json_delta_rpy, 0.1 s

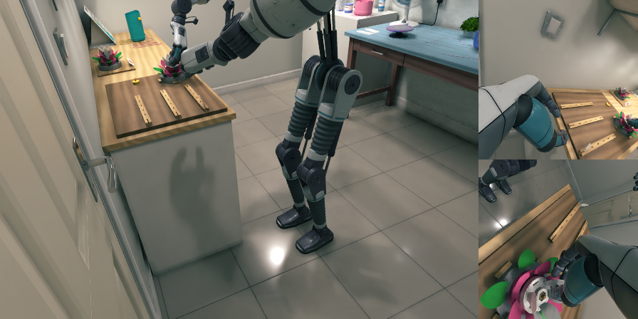R 452 -552 931, 50 -28 -82, 8 96 -28, 16, tips 21 40 153, 34 76 155, 9 76 154. L 512 112 1080, -25 -79 -57, -97 20 14, 16, tips 22 -32 153, 23 -83 155, 9 -55 92. Base. Camera 791 1078 1398, -31 -77 -56, -91 41 -7

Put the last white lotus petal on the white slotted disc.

{"right": {"position": {"x": -2.0, "y": 1.5, "z": 4.0}}}
